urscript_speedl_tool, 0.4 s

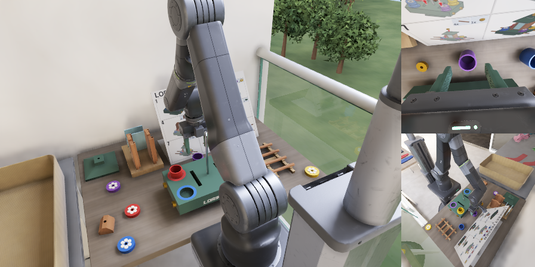R -51 652 846, 0 100 0, 92 0 40, 66. Base. Camera 738, -3 57 82, 100 6 0

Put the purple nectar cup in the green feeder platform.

speedl(in_tool([0.000, -0.004, 0.024, 0.00, 0.00, 0.00]), a=5)
rq_move(102)
set_base([0.000, 0.000, 0.000])
